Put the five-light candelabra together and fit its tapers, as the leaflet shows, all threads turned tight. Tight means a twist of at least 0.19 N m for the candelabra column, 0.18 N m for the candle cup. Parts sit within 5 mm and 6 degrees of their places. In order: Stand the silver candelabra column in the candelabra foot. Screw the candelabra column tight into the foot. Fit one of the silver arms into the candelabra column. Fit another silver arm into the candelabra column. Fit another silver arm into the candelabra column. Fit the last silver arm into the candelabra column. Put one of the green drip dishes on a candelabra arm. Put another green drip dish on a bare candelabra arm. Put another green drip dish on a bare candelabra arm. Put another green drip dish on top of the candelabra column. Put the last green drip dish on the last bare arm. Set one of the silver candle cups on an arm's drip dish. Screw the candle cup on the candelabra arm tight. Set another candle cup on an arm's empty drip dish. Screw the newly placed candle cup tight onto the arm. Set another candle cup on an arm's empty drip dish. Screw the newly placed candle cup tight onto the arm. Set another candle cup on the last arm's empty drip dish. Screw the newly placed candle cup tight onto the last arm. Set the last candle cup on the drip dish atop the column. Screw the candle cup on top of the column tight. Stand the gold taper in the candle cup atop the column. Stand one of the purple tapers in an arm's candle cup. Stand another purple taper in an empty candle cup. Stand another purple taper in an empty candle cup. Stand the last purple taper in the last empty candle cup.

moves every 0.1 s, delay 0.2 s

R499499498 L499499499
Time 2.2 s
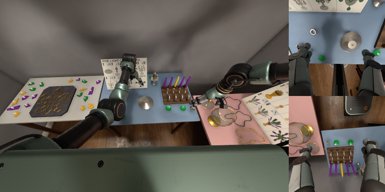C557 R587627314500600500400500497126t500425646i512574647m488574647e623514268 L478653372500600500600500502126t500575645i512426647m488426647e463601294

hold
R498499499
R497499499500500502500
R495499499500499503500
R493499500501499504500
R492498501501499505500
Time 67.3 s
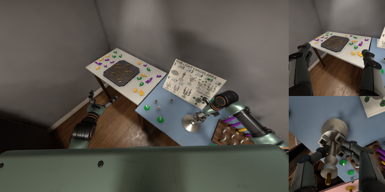C557 R600662311500600500595500531029t500475644i512519646m488525646e623600235 L436628331506525597598517490126t500575645i512426647m488426647e423620196

R498498499
Ri500481493
R498499499500500500500
R498499499500504500500
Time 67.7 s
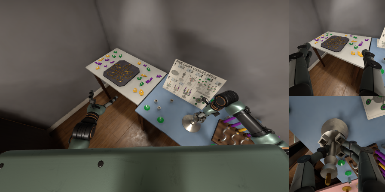C557 R600662311500600500591499541028t500476644i512519646m488523646e623600235 L437628331506525597598517490126t500575645i512426647m488426647e424620195

R498499498500508500500
R498499498500510500500
R498499498500511500500
R498499498500508501500
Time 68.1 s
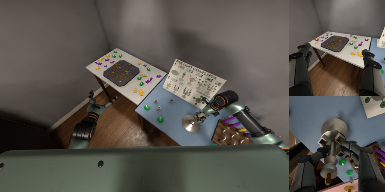C557 R600662311501600500593499536028t500476644i512518646m488523647e623600235 L436628331506525597598517490126t500575645i512426647m488426647e423620196

hold
R498499499
R498499499500501500500
hold
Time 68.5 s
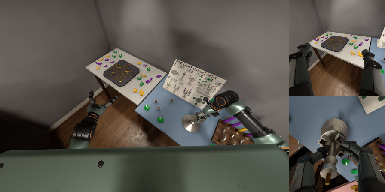C557 R600662310500600500596500526028t500476644i512518646m488523647e623599235 L436628331506525597598517490126t500575645i512426647m488426647e423620196

Rt500516495i500486495m500484495
Rt500506498i500494498m500494498
Rt500499500i500501500m500501500
Rt500498500i500502500m500502500
Rt500497500i500503500m500503500
Rt500495500i500504500m500504500
Rt500485501i500517500m500512500
Rt500479501i500518500m500516499
Rt500478501i500513500m500511500
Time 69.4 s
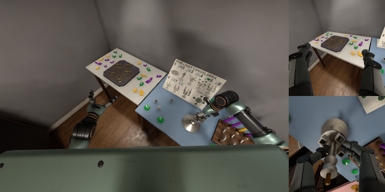C557 R600662310500600500597500526035t500474644i512523646m488528647e623599235 L437628331506525597598517490126t500575645i512426647m488426647e424620196

Rt500484500m500504500
Rt500501500
Rt500507501
Rt500508501m500499500
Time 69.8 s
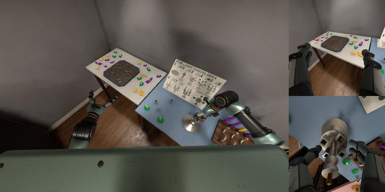C557 R600662310500600500597500525071t500451645i512538646m488540647e624600235 L437628331506525597598517490126t500575645i512426647m488426647e424620196

hold
Rt500502500
hold
R499498499
R499494499
R499489499
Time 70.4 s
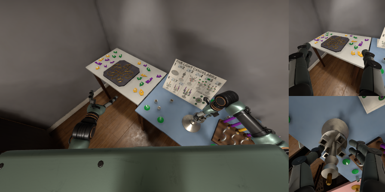C557 R600662310500600500597500525062t500459646i512538646m488539647e624600235 L437628331506525597598517490126t500575645i512426647m488426647e424620196

R498487499
R496487498
R494490498
R493494498
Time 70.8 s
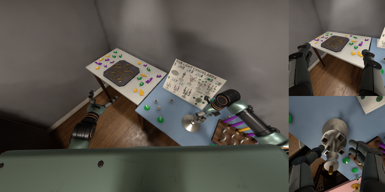C557 R599659310500600500597500525062t500460646i512538646m488539647e626596235 L437628331506525597598517490126t500575645i512426647m488426647e424620196

R494497499
hold
hold
hold
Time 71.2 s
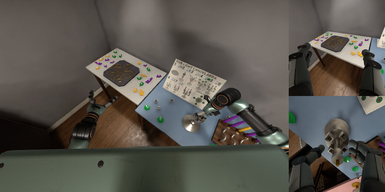C557 R597656310500600500597500525062t500460646i512538646m488539647e626596236 L437628331506525597598517490126t500575645i512426647m488426647e424620196

hold
R497496505
R495493512
R495491518
R494489520
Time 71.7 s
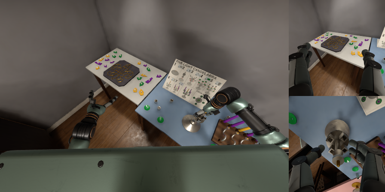C557 R596655312500600500597500525062t500460646i512538646m488539647e625598237 L437628331506525597598517490126t500575645i512426647m488426647e424620196

R494488522
R493488522500501499500
R495492514
hold
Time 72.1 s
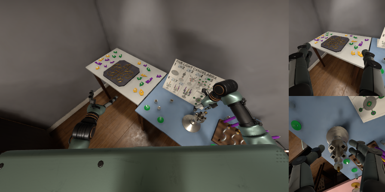C557 R594651321500600500597500525062t500460646i512538646m488539647e616608244 L437628331506525597598517490126t500575645i512426647m488426647e424620196

R500499499
hold
hold
hold
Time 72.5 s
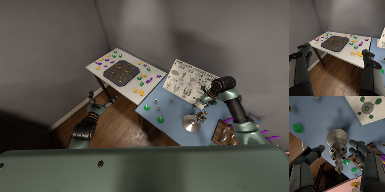C557 R594650323501600500597499525062t500460646i512538646m488539647e611612249 L437628331506525597598517490126t500575645i512426647m488426647e424620195

R514498500499507498500t500508500i500492500m500492500
R530498499498515495500t500512500i500488500m500488500
R547499495497520492500t500512500i500488500m500488500
R556502489495521491500t500512500i500488500m500488500
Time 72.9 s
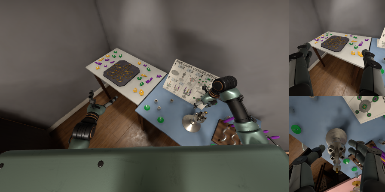C557 R598650323503600499598498518055t500463646i512535647m488536647e613611249 L437629331506525597598517490126t500575645i512426647m488426647e424620195

R557507478493524488500t500504499i500498499m500497499
R552513468492526484500t500511497i500492498m500491498
R540520458491523482500t500502500i500499500m500498500
R529526452491520482500t500509498i500493499m500493499
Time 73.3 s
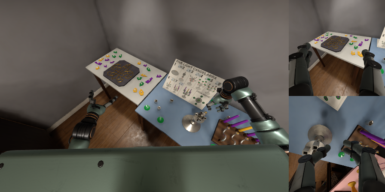C557 R620652317516598488597482486032t500475645i512524646m488525646e622600246 L436628331506525597598517490126t500575645i512426647m488426647e423620195

R522531448493518482500t500500501i500499501m500499501
R516531450495516483500t500505499i500497499m500496499
R510524461498513486500t500511497i500492498m500491498
R505517473500511489500t500497501i500500501m500500501
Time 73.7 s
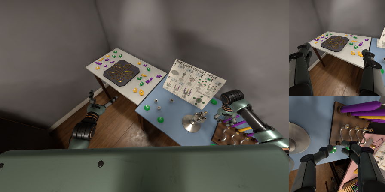C557 R633664296534589470582456463021t500481644i512520646m488520646e624599238 L437628331506525597598517490126t500575645i512426647m488426647e424620196

R502510485500508492500t500494502
R501506491500505495500
R500502496
R500501498500501499500
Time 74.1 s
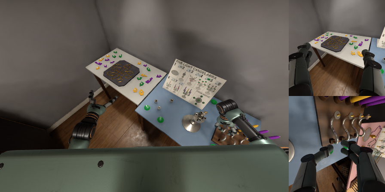C557 R636671287541583463568445452020t500481645i512518646m488518647e621603232 L437628331506525597598517490126t500575645i512426647m488426647e424620196

hold
R499499499
hold
hold
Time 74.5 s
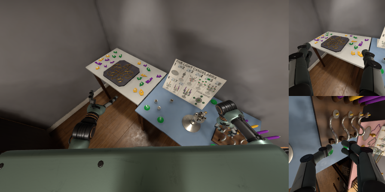C557 R636671286542583463567444451023t500479645i512519647m488519647e620604231 L437628331506525597598517490126t500575645i512426647m488426647e424620196

R504508495
R508517490
R508519489500500501500
R507516491
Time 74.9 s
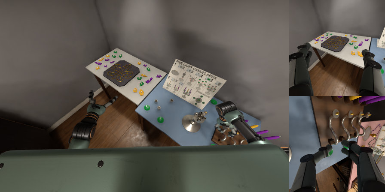C557 R637674284542583463567444451023t500479645i512519647m488519647e620604230 L437628331506525597598517490126t500575645i512426647m488426647e424620196

R506513493
R505511494
R504509495
R503507496
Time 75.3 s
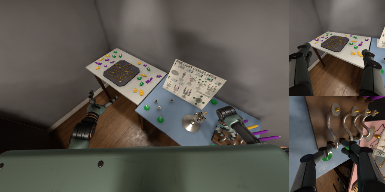C557 R640681281541583462567445451023t500479645i512519647m488519647e619605229 L437628331506525597598517490126t500575645i512426647m488426647e424620196

R502504497
hold
hold
R499499500
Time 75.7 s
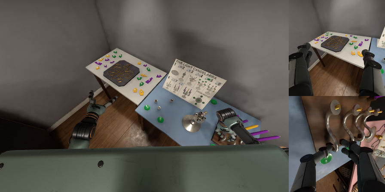C557 R642684280541583463567444451023t500479645i512519647m488519647e618606228 L437628331506525597598517490126t500575645i512426647m488426647e424620196

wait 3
Rt500504500i500496500m500495500
R499499500t500505500i500495500m500494500
Rt500505500i500495500m500494500
R500500500t500505500i500495500m500494500
Rt500505500i500495500m500494500
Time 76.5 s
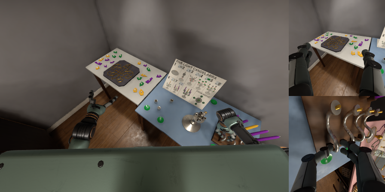C557 R642684280541583463567445451015t500483645i512516647m488515647e618606228 L437628331506525597598517490126t500575645i512426647m488426647e424620196

Rt500505500i500495500m500494500
Rt500505500i500494500m500499499
R499499500t500505498i500496498m500495497
R499498500t500513493i500489495m500488494
R499492500t500521488i500483491m500481491
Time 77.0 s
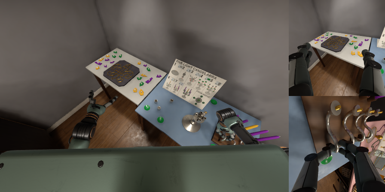C557 R642684280541583463567445451006t500488646i512512648m488511648e618606228 L437628331506525597598517490126t500575645i512426647m488426647e424620196

R500484499t500523487i500482491m500481491
R499477499m500481491
R499474501500499501500
R496476510497489506500
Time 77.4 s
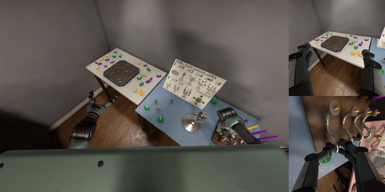C557 R642681280541583463567445451003t500489645i512510646m488509646e619603228 L437628331506525597598517490126t500575645i512426647m488426647e424620196

R492479520494478512500
R485477536496474513500
R479474549499474511500
R475472555503474509500
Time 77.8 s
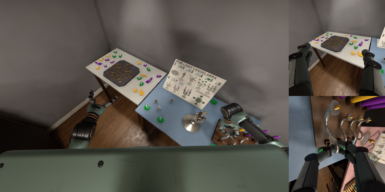C557 R640672284540585466579449465003t500489645i512510646m488509646e626595230 L437628331506525597598517490126t500575645i512426647m488426647e424620196

R473472554505474508500
R469471553506470508500
R466471549506466507500
R463472542506458507500
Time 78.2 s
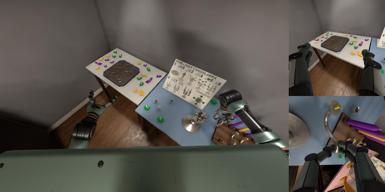C557 R631661306537591483592462497003t500489645i512510646m488509646e622602238 L437628331506525597598517490126t500575645i512426647m488426647e424620195

R460472535505450507500
R459475523503447505500
R458478514502445504500
R457481504502445503500
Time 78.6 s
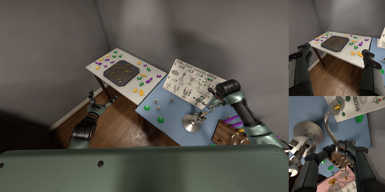C557 R616650325529595510582470548003t500490645i512510646m488509646e619605244 L437629331506525597598517490126t500575645i512426647m488426647e424620195

R457484497501445503500
R455486490500445503500
R454488486500446504500
R451489480501446506500
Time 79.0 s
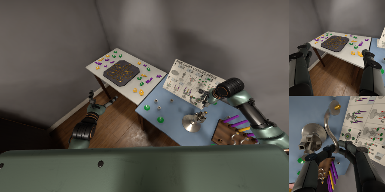C557 R598642330509596528524471593003t500490645i512510646m488509646e624599242 L437628331506525597598517490126t500575645i512426647m488426647e424620196

R448490476502446509500
R445491471504446512500
R444492468506447514500
R447493467509450514500
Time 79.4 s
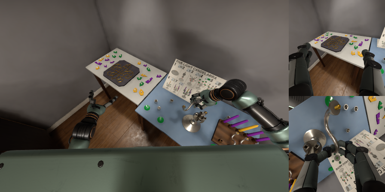C557 R577637322480595525454468583003t500490645i512510646m488509646e630590240 L437628331506525597598517490126t500575645i512426647m488426647e424620196

R450495468513452515500
R460497474515458513500
R472499481516467510500
R486500490510481505500
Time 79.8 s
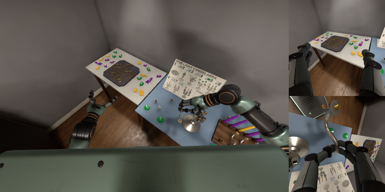C557 R554634309449585511419448528003t500490645i512510646m488509646e628594237 L437628331506525597598517490126t500575645i512426647m488426647e424620196

hold
hold
hold
R500499499
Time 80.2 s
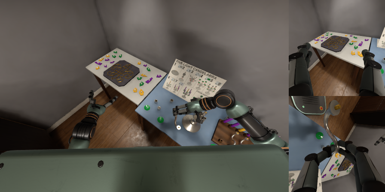C557 R546634304439579505421439494003t500490645i512510646m488509646e623600235 L437628331506525597598517490126t500575645i512426647m488426647e424620196

hold
B500499496
B502495484
B503490467
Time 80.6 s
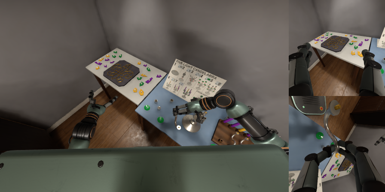C557 R547634304439579505421439494003t500490645i512510646m488509646e624599235 L437628331506525597598517490126t500575645i512426647m488426647e424620196

R502500500500500501500 B504484451
R503500500 B505480439
B506479433
B506478430
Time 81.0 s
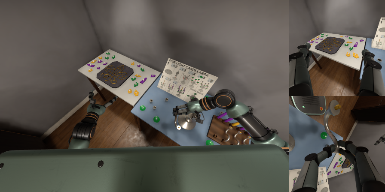C557 R547634304439579505421439494003t500490645i512510646m488509646e625599235 L437629331506525597598516490126t500575645i512426647m488426647e425620196

B505480436
B504483446
B503488458
B502493476
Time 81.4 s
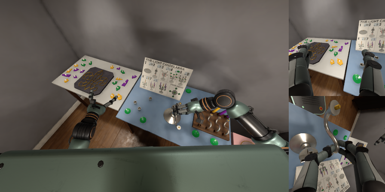C557 R546634304438578505421438494003t500490645i512510646m488509646e624599234 L436628331506525597598517490126t500575645i512426647m488426647e423620195

Ri500482491m500481492
hold
hold
hold
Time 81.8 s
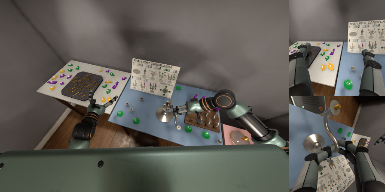C557 R546634304438578505421438494003t500490645i512510646m488509646e623599235 L436628331506525597598517490126t500575645i512426647m488426647e423620196

hold
hold
R499504509499502500500
R497509519497504500500
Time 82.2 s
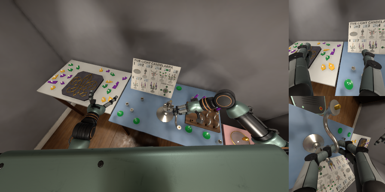C557 R546634304438579505421439494003t500490645i512510646m488509647e624599235 L437628331506525597598517490126t500575645i512426647m488426647e424620196

R494512527495506500500
R494514529495507500500
R495515523495506500500
R498514513496505500500
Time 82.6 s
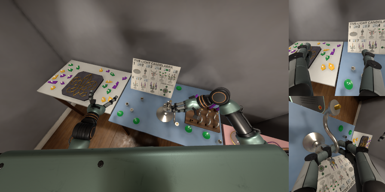C557 R546637311438579505421438501003t500490644i512510646m488509647e611613238 L437628331506525597598517490126t500575645i512426647m488426647e424620196

R499509506
R500504502499502499500
R500501501
R500501500
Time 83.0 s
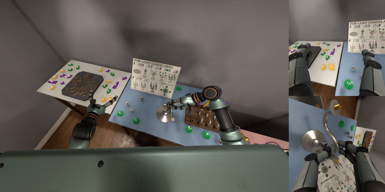C557 R544643318438578505422438510003t500490644i512510646m488509647e599621242 L437629331506525597598517490126t500575645i512426647m488426647e424620195

R499500500500501500500
hold
hold
hold
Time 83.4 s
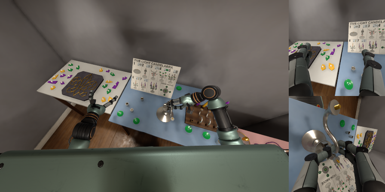C557 R544644319439579505422439511003t500490644i512510646m488509647e598622242 L437629331506525597598517490126t500575645i512426647m488426647e424620195

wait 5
R500500499
hold
hold
hold
R500502498502500502500
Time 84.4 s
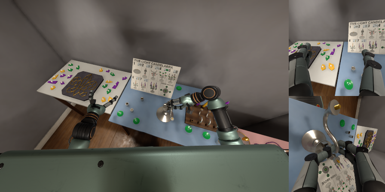C557 R544644319439579506422439512003t500490644i512510646m488509647e598622242 L437628331506525597598517490126t500575645i512426647m488426647e424620196

R501504498504501504500
R501504498503501504500
R501502498
R500500499501500501500t500521489m500480490
